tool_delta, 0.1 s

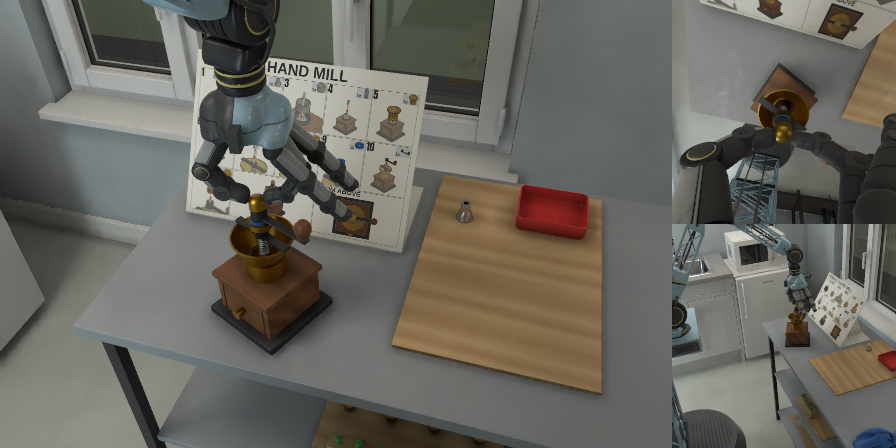R -123 543 675, 0 100 0, 99 0 -12, 17, tips 0 -22 159, 30 124 157, 0 18 161, -30 121 160. Base. Camera 769, -2 66 75, 100 3 0

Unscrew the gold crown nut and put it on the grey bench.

R500500500500500499485t500506496i500493506m500490494r500495504
